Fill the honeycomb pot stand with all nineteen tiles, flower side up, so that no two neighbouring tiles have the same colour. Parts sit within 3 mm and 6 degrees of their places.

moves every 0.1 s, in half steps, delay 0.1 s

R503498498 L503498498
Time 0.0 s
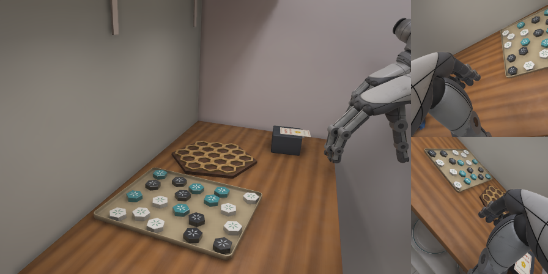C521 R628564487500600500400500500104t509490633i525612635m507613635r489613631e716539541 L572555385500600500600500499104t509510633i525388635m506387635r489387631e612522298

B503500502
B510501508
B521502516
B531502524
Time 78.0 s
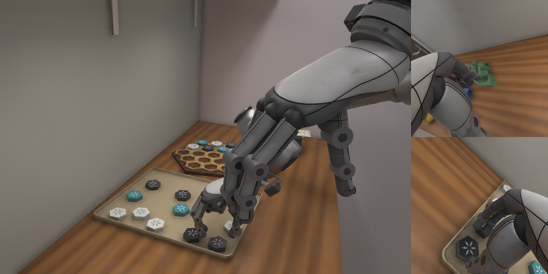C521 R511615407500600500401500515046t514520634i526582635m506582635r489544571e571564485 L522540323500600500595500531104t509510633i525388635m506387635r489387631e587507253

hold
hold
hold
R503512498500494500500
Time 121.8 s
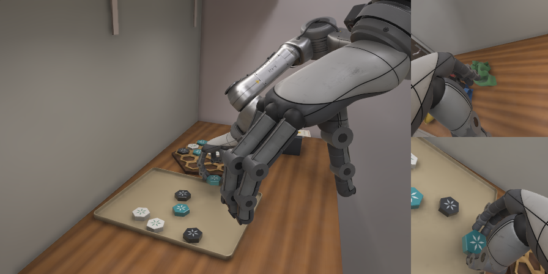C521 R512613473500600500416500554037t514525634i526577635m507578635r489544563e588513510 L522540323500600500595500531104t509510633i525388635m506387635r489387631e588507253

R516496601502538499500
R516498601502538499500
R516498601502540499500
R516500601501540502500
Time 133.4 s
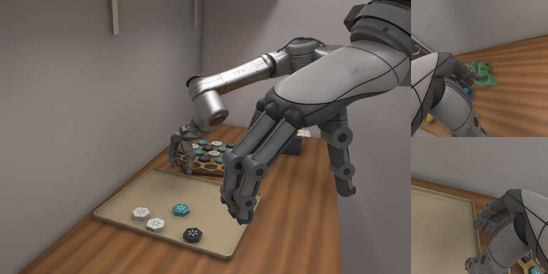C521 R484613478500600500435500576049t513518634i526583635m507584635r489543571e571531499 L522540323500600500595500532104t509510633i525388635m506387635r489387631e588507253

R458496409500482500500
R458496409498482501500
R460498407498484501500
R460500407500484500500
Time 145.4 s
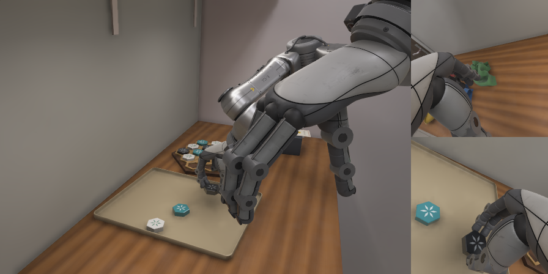C521 R510613461500600500429500571037t514524634i526576636m507577636r489546562e578525504 L522540323500600500595500531104t509510633i525388635m506387635r489387631e588507253

R536496613500524500500
R536496613500524500500
R533498610500526500500
R533500606502526499500
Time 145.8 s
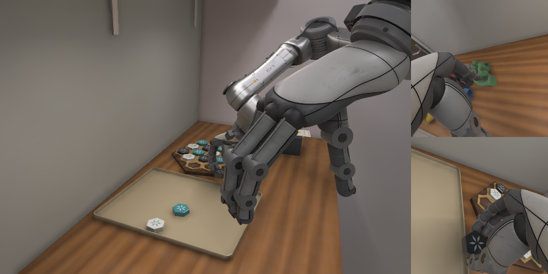C521 R517613484500600500443500582037t514524634i526576636m507577636r489546562e588513509 L523539323500600500595500531104t509510633i525388635m506387635r489387631e588507253

R530504593502524499500
R525504579502524499500
R519506556500522500500
R514504535501518502500
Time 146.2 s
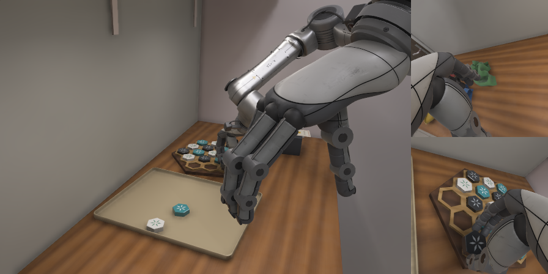C521 R522614501500600500458500591037t514524634i526576636m507577636r489546562e592507510 L522540323500600500595500532104t509510633i525388635m506387635r489387631e588507253

R508502517
hold
hold
hold
R503506498500502500500
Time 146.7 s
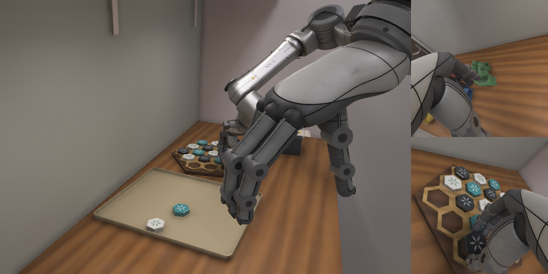C521 R523615503500600500462500592037t514524634i526576636m507577636r489546562e592507511 L522540323500600500595500532104t509510633i525388635m506387635r489387631e588507253

R503514498500504500500t500505499i499496499
R504516499t500502500i500499500m500499500
R503512500t500499500i500501500m500501500
R502506499
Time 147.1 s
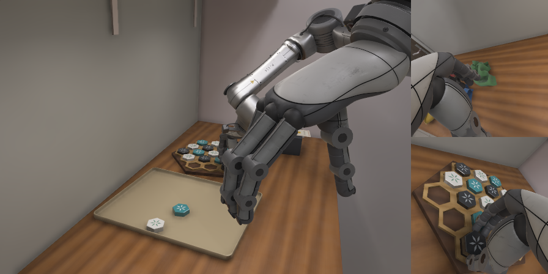C521 R523618503500600500463500593038t514522634i526577636m507577636r489546562e591510511 L522540323500600500595500532104t509510633i525388635m506387635r489387631e588507253

R502502499i500501500m500501500
Rt500499500i500501500m500502500
R503496498t500498500i500503500m500504500
R503494498
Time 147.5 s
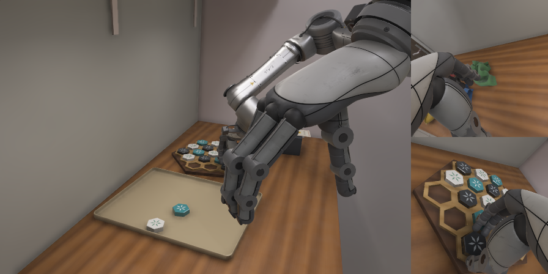C521 R523619503500600500463500593041t514521634i526578636m507579635r489546562e591511511 L523540323500600500595500532104t509510633i525388635m506387635r489387631e588507253

R503492500t500499500m500503500
Rt500501500m500501500
Rt500501500
hold
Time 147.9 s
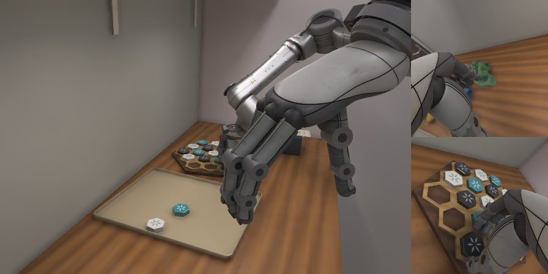C521 R523618503500600500463500593044t514521634i526580636m507581635r489546562e591510511 L522540323500600500595500532104t509510633i525388635m506387635r489387631e588507253

Ri500501500r500499504
Rr501498507
R502492499r501498507
R502486496t500498500i500502500m500501500
R500478493t500497500m500502500r500500502
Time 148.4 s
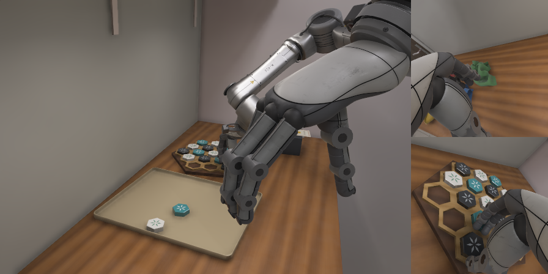C521 R523617503500600500463500593045t514521634i526581636m507581635r490543570e591510511 L522540323500600500595500532104t509510633i525388635m506387635r489387631e588507253

R496476488
R485478471500498500500r500500501
R474482452
R461488432500496500500
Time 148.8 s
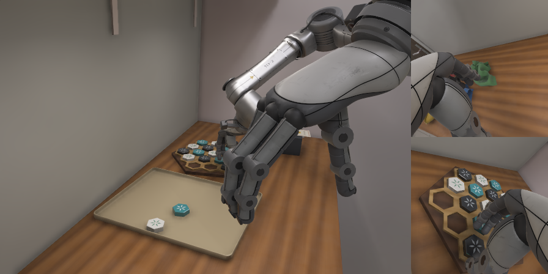C521 R521613499500600500463500593048t513518634i526583636m507583635r489543571e591509510 L523539323500600500595500532104t509510633i525388635m506387635r489387631e588507253

R453494418
R450496410500498500500
R450498410500498500500
R451498412500496500500
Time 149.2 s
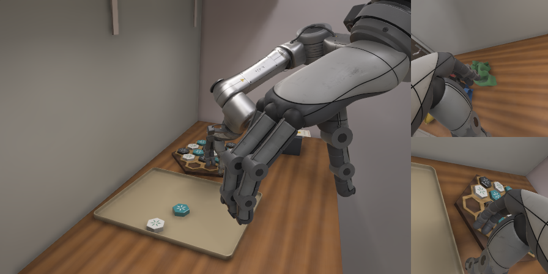C521 R509612480500600500461500592049t513518634i526583636m507583635r489543571e580523506 L522540323500600500595500532104t509510633i525388635m506387635r489387631e588507253

R451498412
R450496410501496502500
R450498410
R450498410
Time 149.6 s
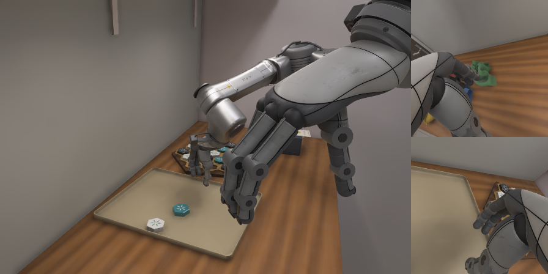C521 R498612462500600501459500591049t513518634i526583636m507583635r489543571e568534496 L522540323500600500595500532104t509510633i525388635m506387635r489387631e588507253

R451498412500498500500
R449496413500496500500
R449498413
R451500412500496503500
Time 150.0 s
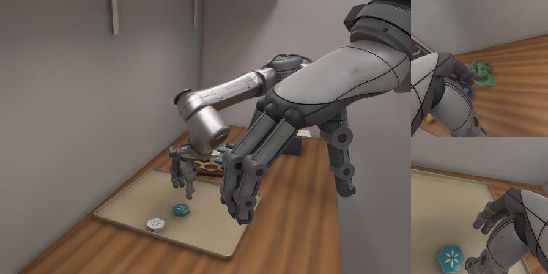C521 R486612444501600501457500590049t513518634i526583636m507583635r489543571e556541482 L522540323500600500595500532104t509510633i525388635m506387635r489387631e588507253

R451502412
R457504420
R461506429500496500500e460508427
R473508451e471502445
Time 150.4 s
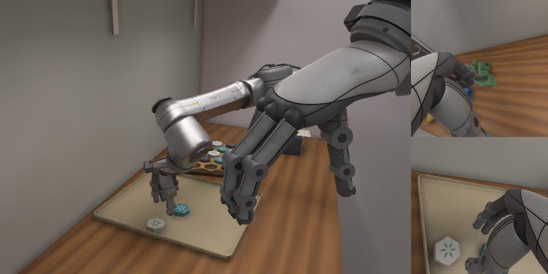C521 R477614428501600501455500589049t513518634i526583636m507583635r489543571e547545467 L522540323500600500595500532104t509510633i525388635m506387635r489387631e588507253

R483508468500498503500
R495504486
R501500494
hold
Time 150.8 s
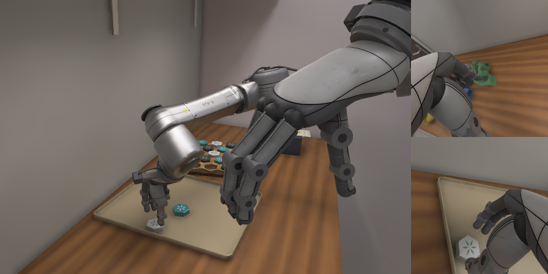C521 R474615423500600500454500589049t513518634i526583636m507583635r489543571e545545462 L522540323500600500595500532104t509510633i525388635m506387635r489387631e587507253

hold
R503510498
R503522498
R503526500
